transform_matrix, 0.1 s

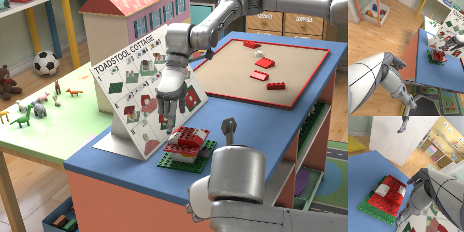R 675 -136 103, 0 0 -100, 44 90 0, 72, tips 9 -10 133, 16 110 135, 7 47 80, -11 43 71. L 603 299 176, -53 -63 -57, -83 25 50, 104, tips 9 10 133, 25 -112 135, 6 -113 135, -11 -113 131. Base. Camera 719 974 716, -3 -88 -48, -100 7 -7
right matrix: -0.898 0.440 -0.004 0.675 0.440 0.898 0.000 -0.136 0.003 -0.002 -1.000 0.103; gripper: 0.072; thumb: 0.009 -0.010 0.133; index: 0.016 0.110 0.135; middle: 0.007 0.047 0.080; ring: -0.011 0.043 0.071
left matrix: 0.172 -0.829 -0.533 0.603 -0.740 0.248 -0.625 0.299 0.650 0.502 -0.571 0.176; gripper: 0.104; thumb: 0.009 0.010 0.133; index: 0.025 -0.112 0.135; middle: 0.006 -0.113 0.135; ring: -0.011 -0.113 0.131
base: 0.000 0.000 0.000

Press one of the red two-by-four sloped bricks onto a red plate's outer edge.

right matrix: -0.909 0.417 -0.005 0.668 0.417 0.909 -0.001 -0.141 0.004 -0.003 -1.000 0.108; index: 0.016 0.112 0.135
left matrix: 0.173 -0.828 -0.533 0.603 -0.740 0.248 -0.625 0.299 0.650 0.502 -0.570 0.176
